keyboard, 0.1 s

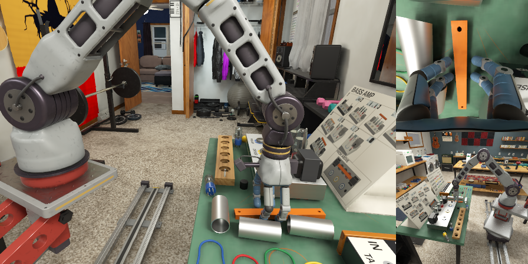R 175 373 477, 0 100 0, -2 0 100, 36, tips 18 -26 146, 18 26 147, -18 25 146, -18 -26 147. Camera 391, 0 34 94, 100 -1 0

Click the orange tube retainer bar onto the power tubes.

-
